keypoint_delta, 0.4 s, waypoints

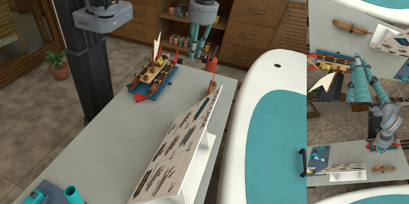R 173 404 723, -3 100 0, 55 1 -83, 24. Base. Camera 685, 2 68 73, 100 -2 0

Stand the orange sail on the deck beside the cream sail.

R573559428498500492499498492 B500500500
